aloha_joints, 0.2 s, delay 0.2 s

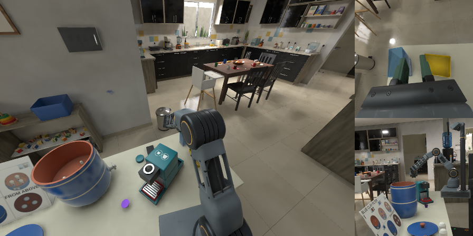R joints -10 30 101 -68 60 -59, 574 -62 257, 31 -76 -57, -93 -38 0, 28. Torso joints 470. Base. Camera 24 148 780, 77 -17 -62, -22 -98 0
[-0.175, 0.517, 1.768, -1.187, 1.042, -1.030, 0.30, 0.470, 0.000, 0.000, 0.000]

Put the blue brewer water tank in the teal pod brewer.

[-0.125, 0.725, 1.520, -1.196, 1.020, -1.081, 0.30, 0.470, 0.000, 0.000, 0.000]
